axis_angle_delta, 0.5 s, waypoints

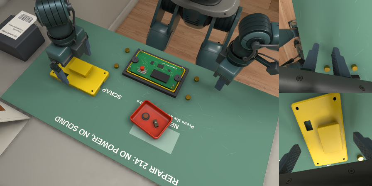R 489 -220 63, -1 0 -100, -100 0 1, 110. L 334 199 53, 0 0 -100, 96 -28 0, 28. Base. Camera 756 134 617, -43 -22 -88, -46 89 0

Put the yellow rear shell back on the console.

right position: 0.2 0.2 -3.4; rotation: -0.54 -0.83 -0.13 0.4
left position: 0.0 0.0 0.0
base: 0.0 0.0 0.0
